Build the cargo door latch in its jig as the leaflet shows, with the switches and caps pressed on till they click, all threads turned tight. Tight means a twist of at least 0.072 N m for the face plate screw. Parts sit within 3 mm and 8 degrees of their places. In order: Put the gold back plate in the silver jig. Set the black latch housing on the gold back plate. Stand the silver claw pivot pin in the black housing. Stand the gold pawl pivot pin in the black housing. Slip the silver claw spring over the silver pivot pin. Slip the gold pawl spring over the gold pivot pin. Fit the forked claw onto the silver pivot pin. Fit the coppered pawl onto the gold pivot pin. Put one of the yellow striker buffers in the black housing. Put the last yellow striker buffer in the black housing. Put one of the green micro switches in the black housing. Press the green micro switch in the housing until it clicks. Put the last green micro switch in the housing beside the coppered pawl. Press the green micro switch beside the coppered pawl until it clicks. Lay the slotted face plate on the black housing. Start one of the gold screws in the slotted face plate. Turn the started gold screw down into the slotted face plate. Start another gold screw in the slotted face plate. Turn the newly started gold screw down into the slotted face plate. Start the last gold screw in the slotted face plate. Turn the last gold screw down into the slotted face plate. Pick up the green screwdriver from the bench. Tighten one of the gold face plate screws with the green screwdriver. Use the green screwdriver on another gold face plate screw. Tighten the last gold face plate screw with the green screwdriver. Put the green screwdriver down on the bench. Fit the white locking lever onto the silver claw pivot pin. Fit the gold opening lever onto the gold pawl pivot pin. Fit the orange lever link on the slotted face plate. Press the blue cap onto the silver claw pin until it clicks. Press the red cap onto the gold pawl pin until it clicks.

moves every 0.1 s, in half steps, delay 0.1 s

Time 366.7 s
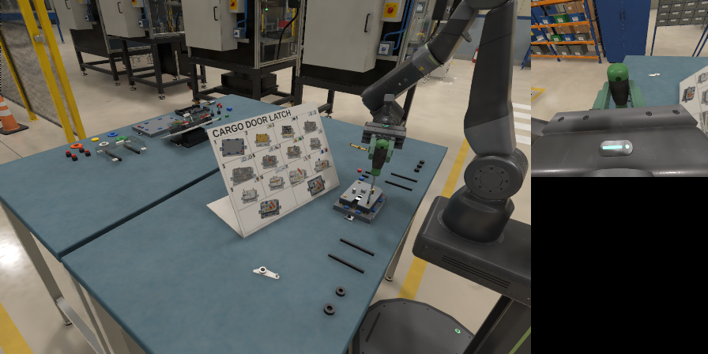C531 R575586421465522409407499536031e623489441

R498502500502512500500
R496506500502522498500
R498506500502526498500
R498506502502526498500
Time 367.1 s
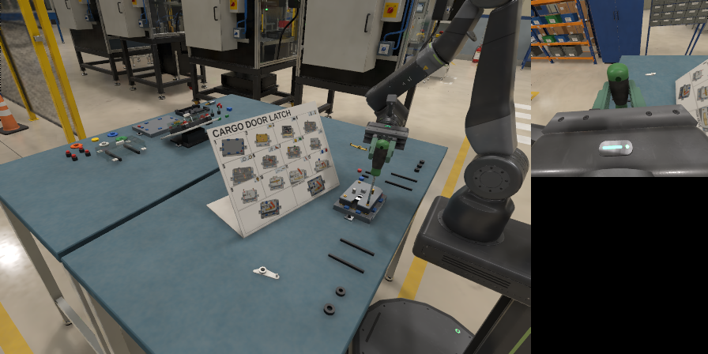C531 R575586421458523412410499543031e625488440

R498506502502520498500
R500500498500494500500
R500500498
hold
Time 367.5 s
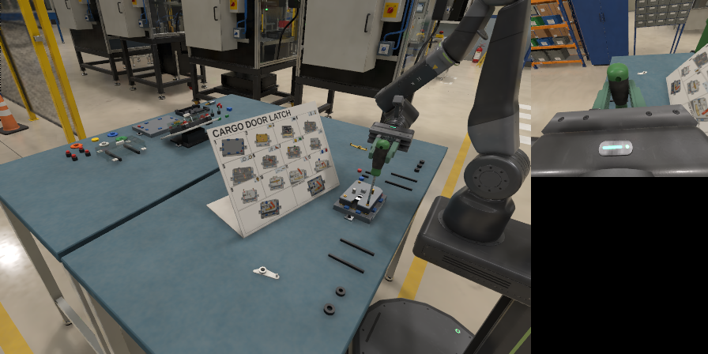C531 R575586422452523415413499549031e627488439

hold
hold
R498500498502492498500
R498500496502486498500
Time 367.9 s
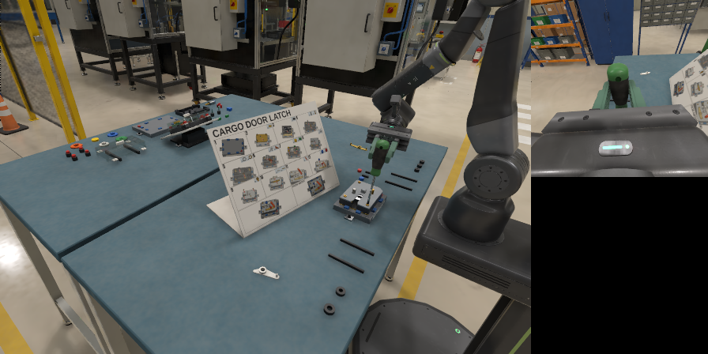C531 R575587421452523415413499549031e627488439

R498498498
R500492498
R502486498
R502482498
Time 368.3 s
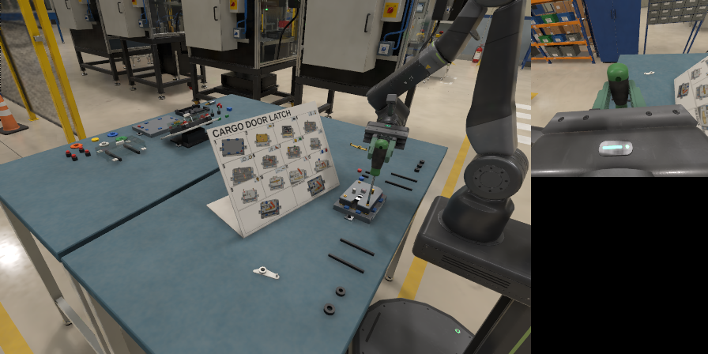C531 R575585421458524413410500543031e627487438

R500482500
R500486500
hold
hold
